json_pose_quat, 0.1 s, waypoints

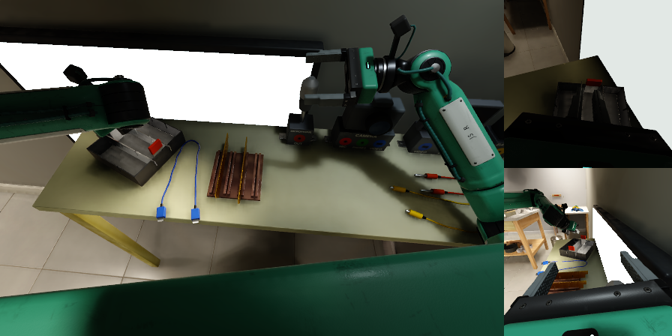R 546 -175 244, 24 96 -15, 96 -22 15, 110. L 585 308 132, 52 59 -62, 75 -66 0, 16. Camera 125 -7 544, 56 -6 -83, -10 -99 0
{"right": {"position": [0.546, -0.175, 0.244], "rotation": [0.361, -0.560, -0.509, -0.545], "gripper": 0.110}, "left": {"position": [0.585, 0.308, 0.132], "rotation": [0.180, -0.821, -0.369, -0.396], "gripper": 0.016}}

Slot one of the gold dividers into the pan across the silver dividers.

{"left": {"position": [0.555, 0.227, 0.129], "rotation": [0.116, -0.871, -0.239, -0.413]}}
